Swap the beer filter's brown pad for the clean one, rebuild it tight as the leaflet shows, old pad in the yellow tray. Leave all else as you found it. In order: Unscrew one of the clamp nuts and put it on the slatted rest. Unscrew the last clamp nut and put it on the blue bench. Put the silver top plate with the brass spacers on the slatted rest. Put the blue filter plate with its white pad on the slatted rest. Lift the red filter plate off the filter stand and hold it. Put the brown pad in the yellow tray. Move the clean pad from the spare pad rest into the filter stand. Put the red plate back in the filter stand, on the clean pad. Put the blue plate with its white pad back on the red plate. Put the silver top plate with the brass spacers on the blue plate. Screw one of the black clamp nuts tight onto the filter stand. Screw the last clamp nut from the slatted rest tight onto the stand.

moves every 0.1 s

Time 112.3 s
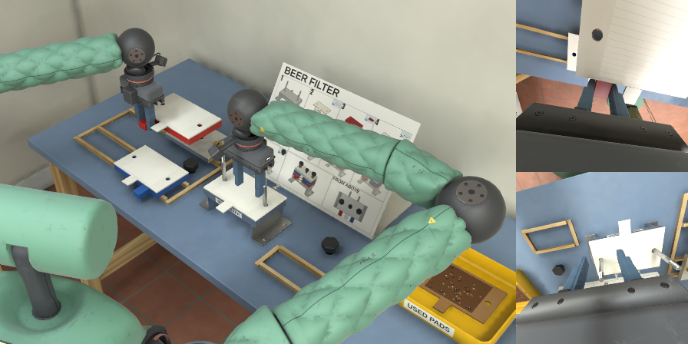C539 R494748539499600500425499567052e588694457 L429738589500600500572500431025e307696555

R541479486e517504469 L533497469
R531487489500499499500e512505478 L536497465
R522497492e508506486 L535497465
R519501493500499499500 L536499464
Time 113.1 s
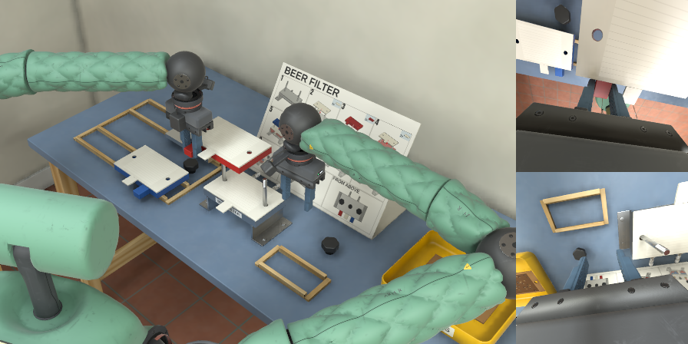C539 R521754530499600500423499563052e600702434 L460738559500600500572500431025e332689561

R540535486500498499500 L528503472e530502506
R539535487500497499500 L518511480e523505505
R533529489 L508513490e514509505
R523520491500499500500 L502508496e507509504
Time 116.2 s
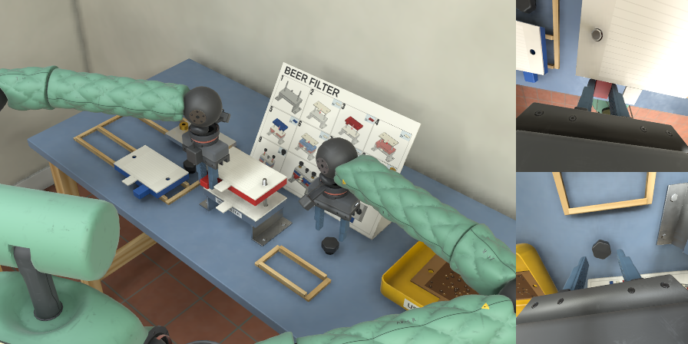C539 R538771524500600500420500561052e606713417 L467757553500600499572500431025e341696564

R499498499 L499524499
L499516499
L498510499
L499503499
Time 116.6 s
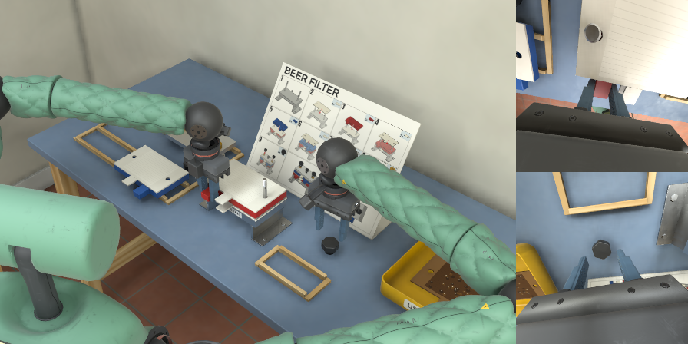C539 R538770524500600500420500561052e606713417 L467766552500600499572500431025e341700566

hold
hold
L499498500
L499499500499500500510
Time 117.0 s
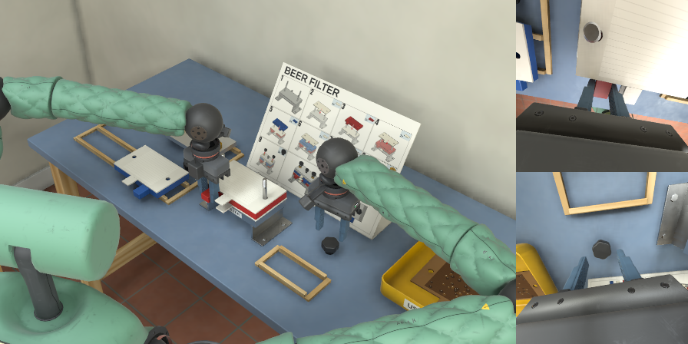C539 R538770524500600500420500561052e606713417 L467766552500600499572499431025e341701566

L499499500499500500509
L499499499
hold
R499500499 L499498499
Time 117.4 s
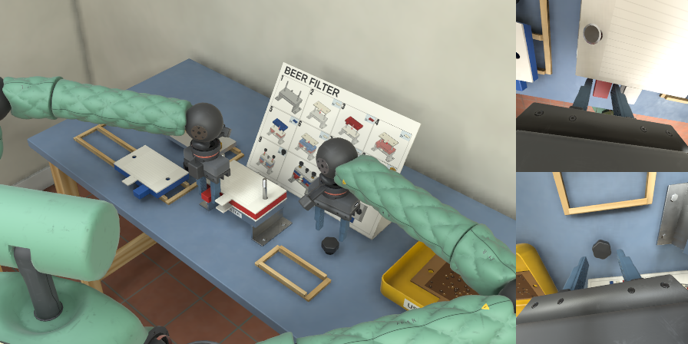C539 R538771524500600500420500561052e606713417 L467766552500600498572499431034e341701566

R499509499 L499495499
R498520500 L498490499
R498523500e500508507 L499482500
R499521499e499505507 L498475500
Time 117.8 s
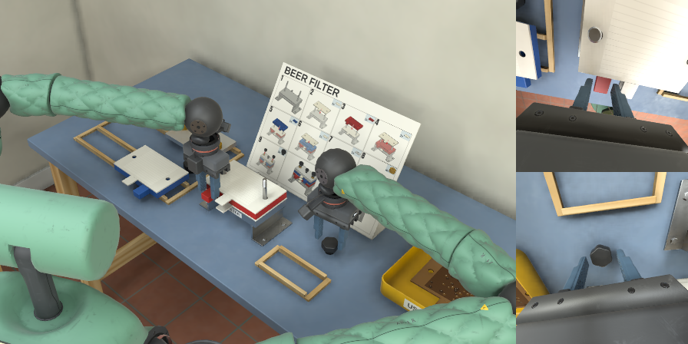C539 R538779524500600500420500561052e606716418 L467761553500600498572499431034e341699565

R499512499 L491473503
L481479507
L467493513501500500500e472501495
L458507517e463509495
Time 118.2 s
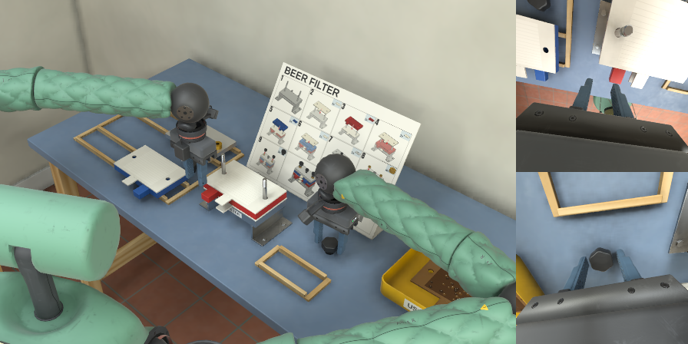C539 R538781524500600500420500561052e606716418 L457756557500600499572500431034e333696563

L453514520e459515494
L452515520e457516492
L454514520
L454514519
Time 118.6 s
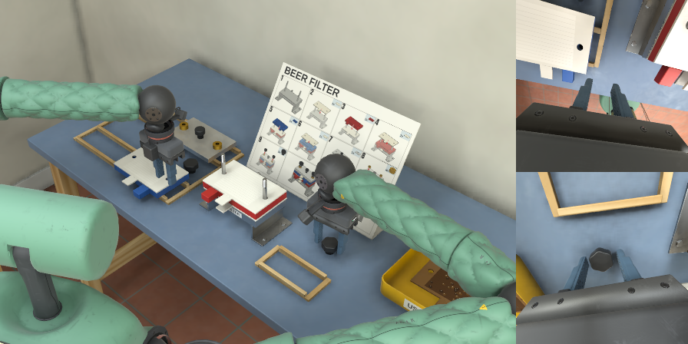C539 R538781524500600500420500561052e606716418 L440762565500600499572499431034e314702559

L455514519
L457514518501500500500e467515488
L468510513e478510491
L478506509e486506494
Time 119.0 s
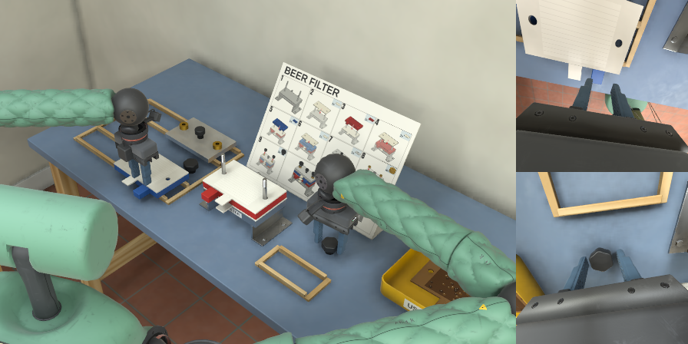C539 R538781524500600500421500561052e606716418 L422768573500600500572500431034e298708554

L490502504
hold
hold
hold
hold
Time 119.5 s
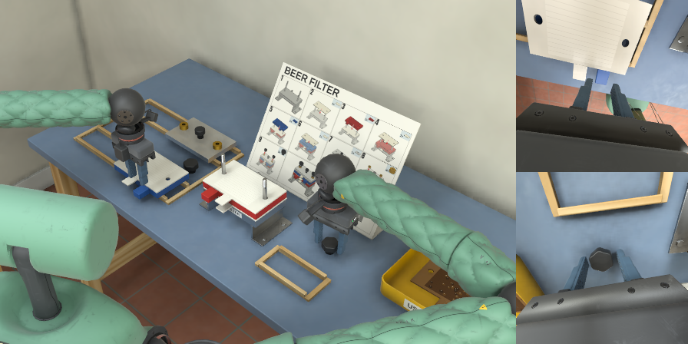C539 R538781524500600500420500561052e606716418 L421768573500600500572500431034e296708553

L499510499
L500521499
L500525500
L499522500
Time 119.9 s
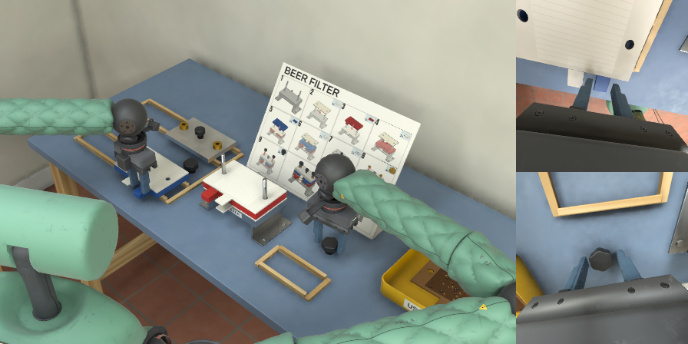C539 R538781524500600500420500561052e606716418 L421777574500600500572500431034e296711554

L498516499
L499509499
hold
hold
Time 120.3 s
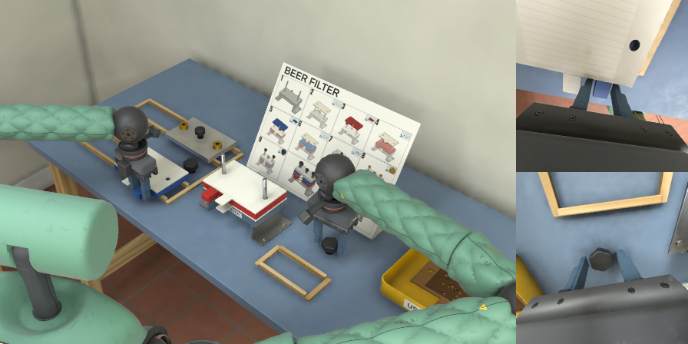C539 R538781524500600500420500561052e606716418 L421781573500600500572500431034e296714554

hold
R499499499500500500476 L499499499500500500479
hold
R499498500
hold
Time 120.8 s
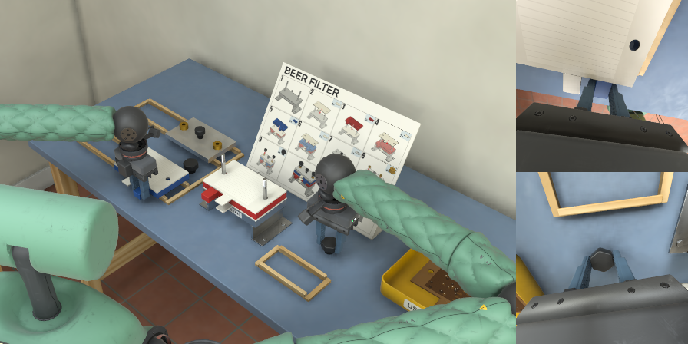C539 R538781524500600500420500561040e606716418 L421781573500600500572500431025e296714554

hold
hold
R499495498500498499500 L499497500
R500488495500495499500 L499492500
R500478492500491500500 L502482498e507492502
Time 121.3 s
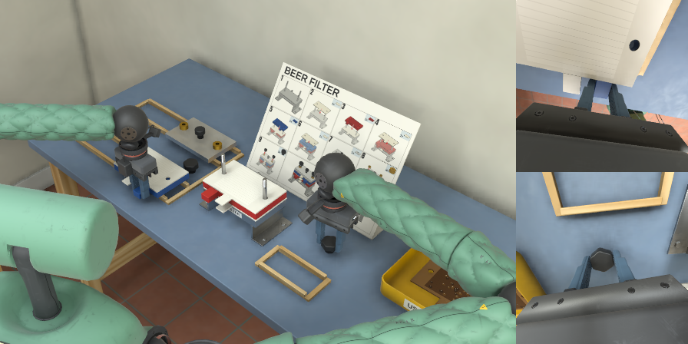C539 R538779524500600500418500558040e606716417 L421780573500600499572500431025e296714554

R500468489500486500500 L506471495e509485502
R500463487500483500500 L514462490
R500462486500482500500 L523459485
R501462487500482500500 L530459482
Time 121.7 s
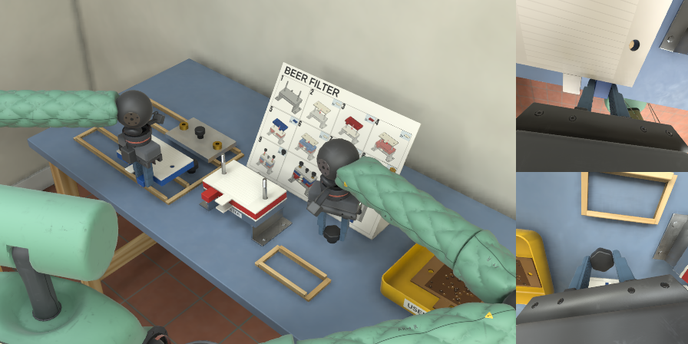C539 R538765518500600500407500538040e607713412 L427766570500600500572500431025e301706555

R501462487500482500500e499490495 L531459482e532478509
R500462487499482500500e499489496 L530460482e533478508
R499461487499482500500e499491497 L529460482e532478507
R499461487500482500500e499492497 L532464480e536480507
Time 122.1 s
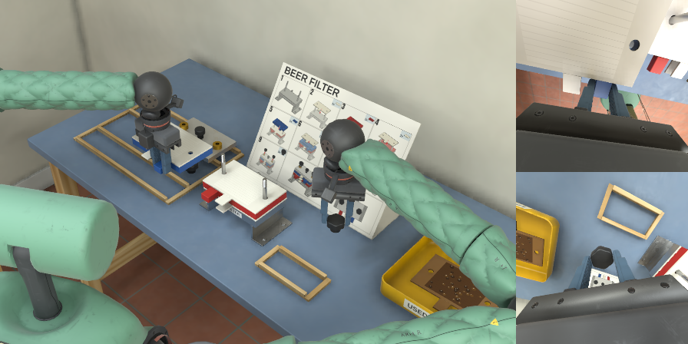C539 R539752514500600500401500515040e606709408 L439752563499600499572500431025e314696558

R500462487500482500500e499492497 L536473477e540484508
R500467488500485500500 L540483475e545488509
R499475492500489500500 L543489475e548489508
R499484495500493500500 L544492474e550491507
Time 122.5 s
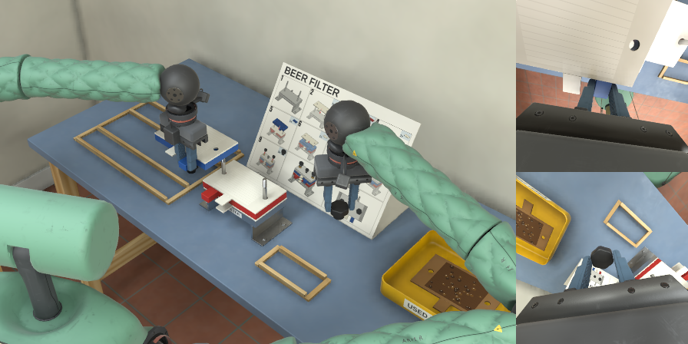C539 R539736509499600500401499489040e606706405 L458741552499600500572500431025e332689561

L543493473e550493506
R498497499500499499500 L543493473e551493504
L542494474e550493502
R498498499500500500500 L536499478e543497501
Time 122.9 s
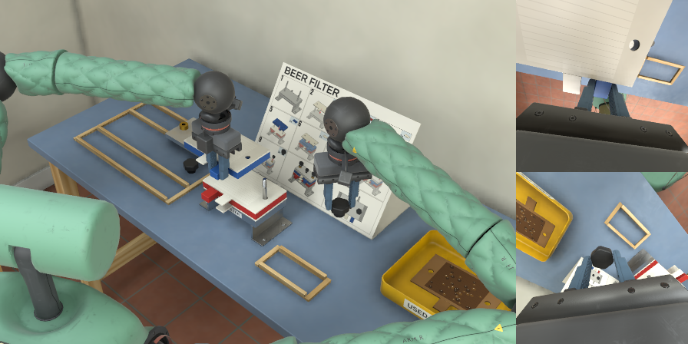C539 R540735508500600500401500486040e606706405 L476739541499600499572500431025e352684562

L524508484
L512512491
L503507497
L499502499
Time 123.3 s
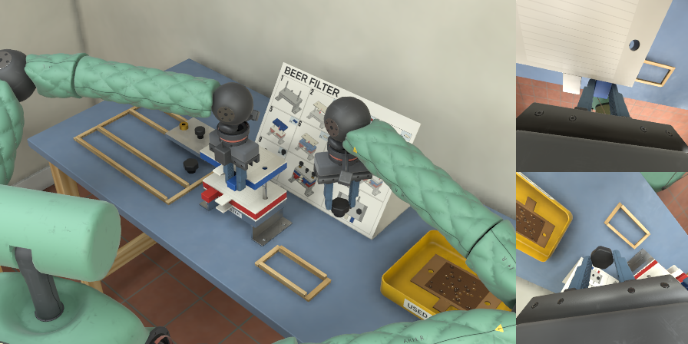C539 R539735508500600500401500486040e606706405 L484743536500600499572500431025e360685562

hold
hold
hold
L499498500501500500500
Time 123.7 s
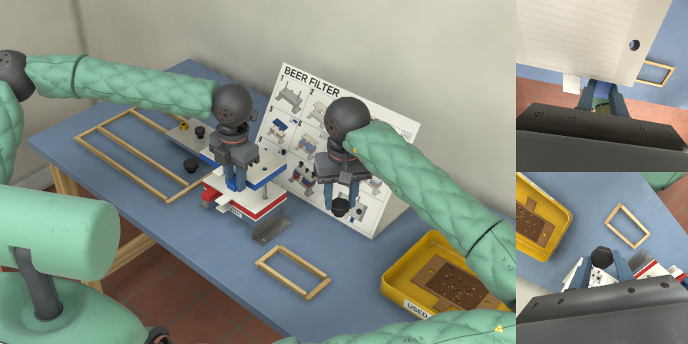C539 R540735508500600500401500486040e606706405 L484744536500600499572500431025e360685562

L499500500
L498504499
L498507499501501499500
L498508500
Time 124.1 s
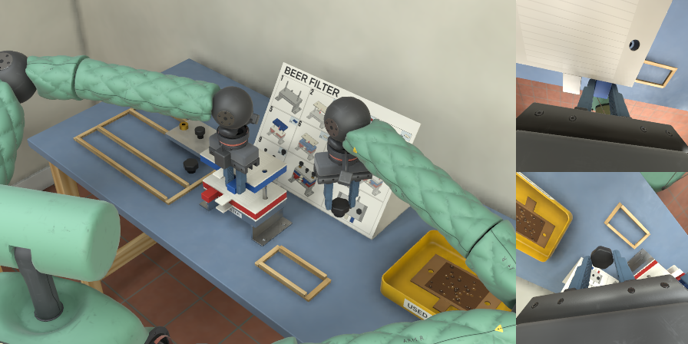C539 R539735508500600500401500486040e606706405 L484745536500600500572500431025e360686563

L499506500
hold
L499499499
hold
hold
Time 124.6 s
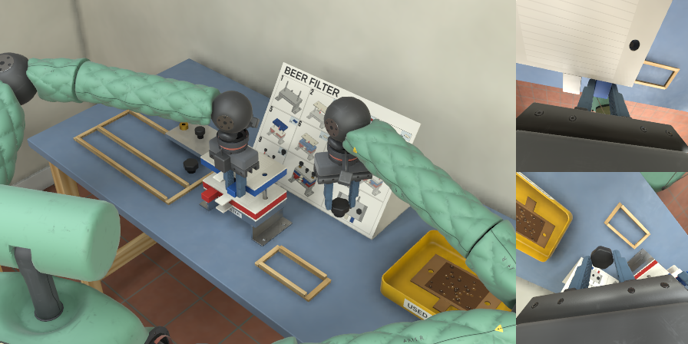C539 R540735508500600500401500486040e606706405 L484748536500600500572500430025e360688563

L499505500
L499514500
L499522499e506513504
L499525499e506513504
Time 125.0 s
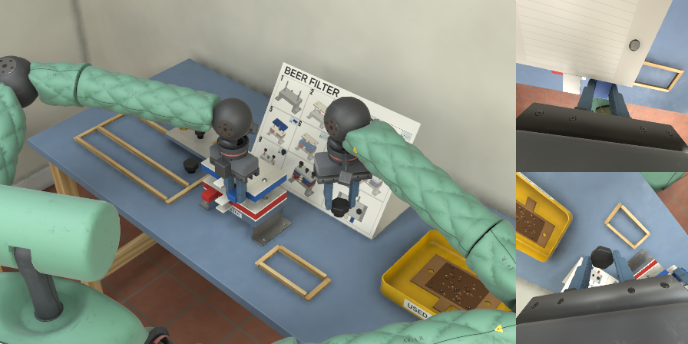C539 R539735508500600500401500486040e606706405 L484754536500600500572500430025e361690564

L499520499
L498511499
L498503499
hold
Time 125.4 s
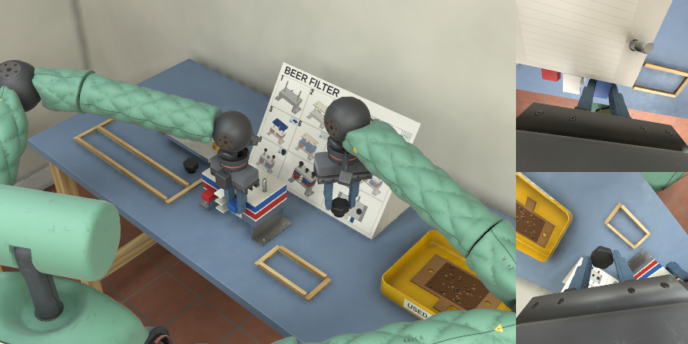C539 R539735508500600500401500486040e606706405 L484760536500600500572500430025e361693565

L499498500
hold
L499499500500500500510
L499498499500500500509
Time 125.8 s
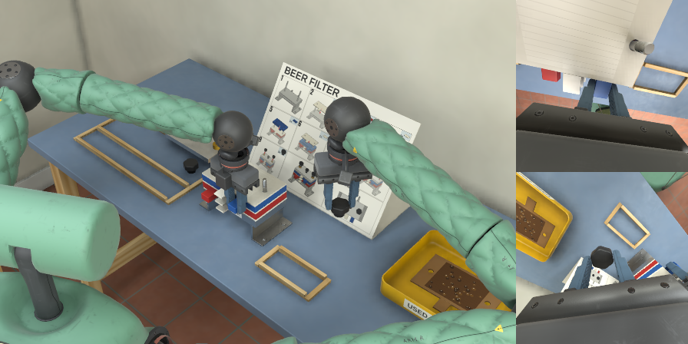C539 R539735508500600500401500486040e606706405 L484761536500600500572500430026e361693565

hold
hold
hold
L499495500
L499490500
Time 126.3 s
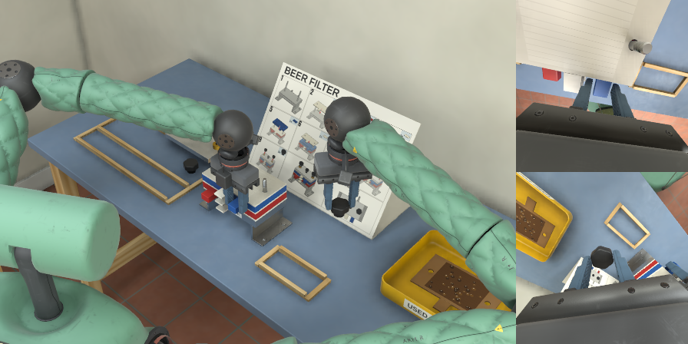C539 R539735508500600500401500486040e606706405 L484760536500600500572500430034e361693565

L499482499
L498475501
L495472509e497490497
L492472521500500500511
